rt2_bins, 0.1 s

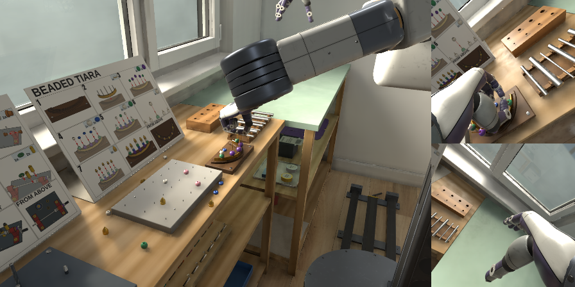R 431 -281 356, 0 0 -100, 100 0 0, 96, tips 15 -12 123, 21 106 124, 4 106 125, -13 107 122, -28 104 102. L 473 122 55, -1 -10 -99, -100 9 0, 0, tips 18 -35 106, 19 -56 108, 6 -45 63, -10 -43 56, -22 -41 51. Base. Camera 113 969 475, 41 -80 -44, -89 -45 -1

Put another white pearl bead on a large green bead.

0 128 128 128 128 128 128 0 128 128 128 128 128 128 128 128 128 128 128 128 128 128 128 128 128 124 128 128 128 255 128 128 128 128 128 128 128 128 128 128 128 128 128 128 128 128 128 128
